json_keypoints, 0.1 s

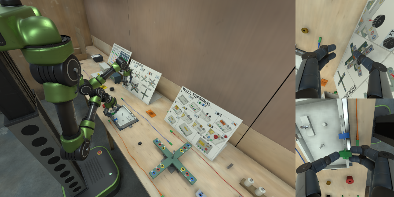R 315 -41 55, 3 0 -100, -100 4 -3, 20, tips 0 -20 129, 12 20 130, -12 16 130. L 593 199 116, -3 -1 -100, 93 35 -3, 43, tips 0 30 146, 12 -30 147, -12 -30 147. Base. Camera 64 -772 780, 49 62 -61, 79 -61 2
{"right": {"points": [311.2, -40.7, 175.1, 334.6, -41.9, 55.7, 294.4, -40.5, 54.6], "thumb": [0.0, -19.7, 129.4], "index": [11.5, 19.7, 130.0], "middle": [-11.5, 15.7, 129.9]}, "left": {"points": [596.7, 199.6, 235.7, 622.8, 209.9, 114.8, 564.0, 187.5, 116.6], "thumb": [0.0, 30.5, 145.5], "index": [11.5, -29.6, 146.8], "middle": [-11.5, -29.6, 146.7]}, "base": [0.0, 0.0, 0.000]}

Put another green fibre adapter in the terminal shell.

{"right": {"points": [319.3, -57.1, 186.1, 340.4, -58.9, 66.6, 303.4, -56.5, 65.8], "thumb": [0.0, -17.9, 128.7], "index": [11.5, 15.9, 128.3], "middle": [-11.5, 16.9, 130.4]}, "left": {"points": [596.7, 199.7, 235.6, 623.2, 210.2, 114.8, 563.6, 187.5, 116.6], "thumb": [0.0, 31.1, 146.2], "index": [11.5, -30.0, 146.9], "middle": [-11.5, -30.0, 147.0]}}
